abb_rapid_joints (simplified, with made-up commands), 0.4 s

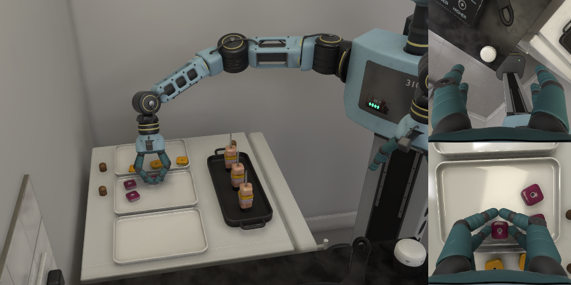R joints 89 61 -108 55 -56 63 -159, 568 -460 28, 25 33 -91, 80 -61 0, 0, tips 19 -9 128, 19 6 126, -19 22 131, -19 -22 131. L joints 118 47 -89 109 -64 104 -25, 398 164 284, 0 0 -100, 0 -100 0, 112, tips 19 66 131, 19 -66 131, -19 -66 131, -19 66 131. Torso joints 683. Base. Camera 1164 384 837, -59 -59 -56, -70 71 -1
T_ROB_R: MoveAbsJ [88.7,61.2,-108.2,54.8,-55.5,63.5,-159.4], v10, fine, tool0;
T_ROB_R: g_MoveTo 0.0;
T_ROB_R: Set_thumb [18.6,-9.3,127.5];
T_ROB_R: Set_index [18.6,6.1,126.1];
T_ROB_R: Set_middle [-18.6,22.1,130.7];
T_ROB_R: Set_ring [-18.6,-21.7,130.8];
T_ROB_L: MoveAbsJ [118.4,47.5,-88.8,109.4,-64.1,104.0,-24.6], v10, fine, tool0;
T_ROB_L: g_MoveTo 111.7;
T_ROB_L: Set_thumb [18.6,66.1,131.0];
T_ROB_L: Set_index [18.6,-66.1,131.1];
T_ROB_L: Set_middle [-18.6,-66.1,131.1];
T_ROB_L: Set_ring [-18.6,66.1,131.0];
Set_torso [683.0];
Set_base [0.0,0.0,0.0];

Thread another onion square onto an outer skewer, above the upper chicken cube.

T_ROB_R: MoveAbsJ [97.1,70.6,-108.6,71.0,-62.8,65.8,-149.9], v200, fine, tool0;
T_ROB_R: Set_thumb [18.6,-8.4,127.1];
T_ROB_R: Set_index [18.6,4.1,125.0];
T_ROB_R: Set_middle [-18.6,5.9,125.4];
T_ROB_R: Set_ring [-18.6,-5.1,125.4];
T_ROB_L: MoveAbsJ [118.5,47.6,-88.8,109.7,-64.0,104.0,-24.5], v10, fine, tool0;
Set_base [0.1,0.0,0.0];
